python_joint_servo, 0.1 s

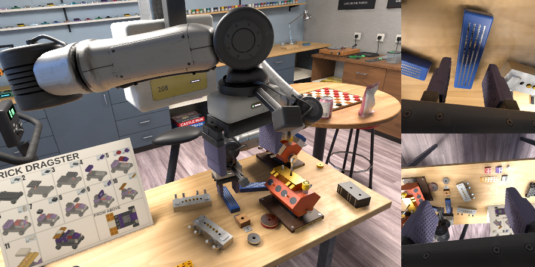R joints 100 28 -89 80 -82 97 -128, 603 -148 432, 0 0 -100, 0 -100 0, 94. L joints 48 27 -101 122 43 -87 86, 255 57 50, -1 1 -100, -24 -97 0, 45. Torso joints 575. Base. Camera 889 -380 645, -79 43 -43, 51 85 -8
right.servo_j([1.741, 0.490, -1.556, 1.388, -1.439, 1.691, -2.235])
right.gripper.move(0.094)
left.servo_j([0.835, 0.474, -1.764, 2.130, 0.742, -1.517, 1.508])
left.gripper.move(0.045)
torso.move(0.575)
base.move(0.000, 0.000, 0.000)

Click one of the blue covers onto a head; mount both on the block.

right.servo_j([1.740, 0.491, -1.556, 1.389, -1.440, 1.690, -2.234])
left.servo_j([0.824, 0.471, -1.770, 2.109, 0.727, -1.499, 1.500])
